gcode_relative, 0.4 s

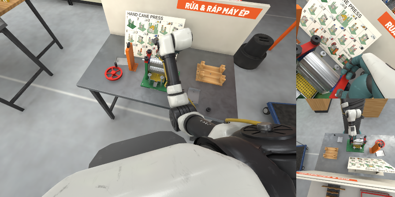R 556 -277 220, 1 0 -100, 95 -30 1, 30, tips 14 23 124, 24 70 125, 6 66 123, -10 40 66, -22 39 60. Base. Camera 54 -20 733, 47 -12 -87, -25 -97 0

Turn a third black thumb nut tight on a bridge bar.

G91 G1 X18.1 Y-12.5 Z-0.3 A0.0 B0.0 C0.0 S34.8
M100 (middle) -0.2 3.8 1.0
M100 (base) 0.1 0.3 0.1
